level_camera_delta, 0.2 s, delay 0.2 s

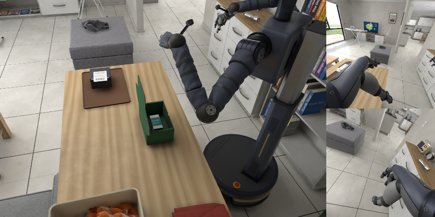R 407 773 1745, -25 97 -1, -5 0 100, 42, tips 15 8 124, 15 86 125, 6 44 74, -10 40 66, -21 39 60. L 76 594 1148, 38 70 61, 73 18 -66, 96, tips 15 12 123, 21 -106 124, 4 -106 125, -13 -107 122, -28 -104 102. Base. Camera 927, 2 67 74, 100 -3 0

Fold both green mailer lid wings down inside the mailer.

R499500500500499500501t499501500i500500500m500500499r500500499l500500500 L500500499t500500500i500500500m500500500r500500500 B500500620
